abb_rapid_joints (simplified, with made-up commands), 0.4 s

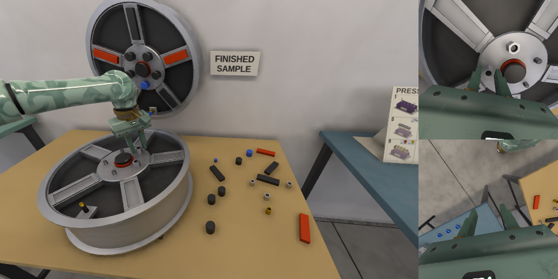R joints 115 84 -76 116 163 -147 94, 391 -421 282, 1 0 -100, 0 100 0, 50. L joints 132 64 -122 91 134 -103 119, 519 427 188, 0 0 -100, -90 44 0, 28. Torso joints 234. Base. Head 21 34. Camera 194 32 526, 77 30 -56, 37 -93 0
T_ROB_R: MoveAbsJ [115.3,83.8,-76.3,115.9,162.9,-147.3,94.4], v10, fine, tool0;
T_ROB_R: g_MoveTo 50.0;
T_ROB_L: MoveAbsJ [131.8,64.4,-121.7,91.4,133.9,-102.5,118.8], v10, fine, tool0;
T_ROB_L: g_MoveTo 28.1;
Set_torso [234.4];
Set_base [0.0,0.0,0.0];
Set_head [21.4,34.3];

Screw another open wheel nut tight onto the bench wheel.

T_ROB_L: MoveAbsJ [132.2,64.2,-122.3,91.4,134.1,-102.2,123.9], v10, fine, tool0;
T_ROB_L: g_MoveTo 0.1;
Set_base [0.0,0.1,0.0];
Set_head [21.5,34.4];
